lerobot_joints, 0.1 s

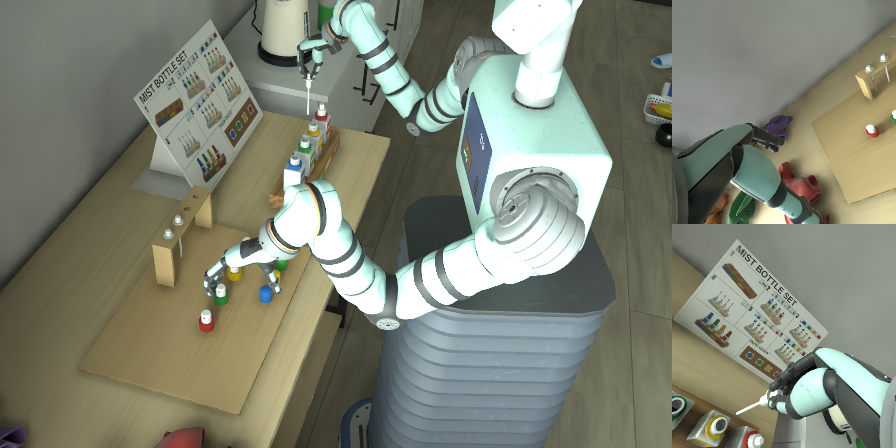R joints 9 33 41 119 74 -134 58, 356 -532 1061, 0 0 -100, 86 -51 0, 4, tips 12 30 105, 20 45 106, 5 48 105. L joints 39 -10 17 125 60 -165 61, 455 214 1104, 0 0 -100, -100 0 0, 81, tips 13 10 103, 18 -89 104, 3 -89 105. Torso joints 345. Base. Camera 390 990 1926, -7 -75 -66, -100 2 7
{"right_j1.pos": 9.2, "right_j2.pos": 33.2, "right_j3.pos": 40.5, "right_j4.pos": 119.0, "right_j5.pos": 74.4, "right_j6.pos": -133.6, "right_j7.pos": 57.8, "right_grip.pos": 5, "right_thumb_x.pos": 11.8, "right_thumb_y.pos": 30.5, "right_thumb_z.pos": 104.6, "right_index_x.pos": 20.5, "right_index_y.pos": 45.4, "right_index_z.pos": 105.6, "right_middle_x.pos": 5.4, "right_middle_y.pos": 48.1, "right_middle_z.pos": 105.3, "left_j1.pos": 38.6, "left_j2.pos": -10.3, "left_j3.pos": 16.6, "left_j4.pos": 124.9, "left_j5.pos": 60.1, "left_j6.pos": -164.9, "left_j7.pos": 61.0, "left_grip.pos": 100, "left_thumb_x.pos": 12.8, "left_thumb_y.pos": 10.3, "left_thumb_z.pos": 103.3, "left_index_x.pos": 17.8, "left_index_y.pos": -89.0, "left_index_z.pos": 104.3, "left_middle_x.pos": 3.5, "left_middle_y.pos": -89.5, "left_middle_z.pos": 105.3, "t1.pos": 345.0, "forward.pos": 0.0, "left.pos": 0.0, "turn_left.pos": 0.0}

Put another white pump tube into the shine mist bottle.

{"right_j1.pos": 8.2, "right_j2.pos": 32.5, "right_j3.pos": 40.7, "right_j4.pos": 120.6, "right_j5.pos": 74.6, "right_j6.pos": -133.7, "right_j7.pos": 58.2, "right_grip.pos": 1, "right_thumb_x.pos": 11.5, "right_thumb_y.pos": 39.1, "right_thumb_z.pos": 102.2, "right_index_x.pos": 19.4, "right_index_y.pos": 41.6, "right_index_z.pos": 104.3, "right_middle_x.pos": 5.2, "right_middle_y.pos": 42.9, "right_middle_z.pos": 103.1, "left_j1.pos": 38.6, "left_j2.pos": -10.3, "left_j3.pos": 16.6, "left_j4.pos": 124.9, "left_j5.pos": 60.2, "left_j6.pos": -164.9, "left_j7.pos": 61.0, "left_grip.pos": 100, "left_thumb_x.pos": 12.8, "left_thumb_y.pos": 10.3, "left_thumb_z.pos": 103.3, "left_index_x.pos": 17.8, "left_index_y.pos": -89.0, "left_index_z.pos": 104.3, "left_middle_x.pos": 3.5, "left_middle_y.pos": -89.5, "left_middle_z.pos": 105.3, "t1.pos": 345.0, "forward.pos": 0.0, "left.pos": 0.0, "turn_left.pos": 0.0}
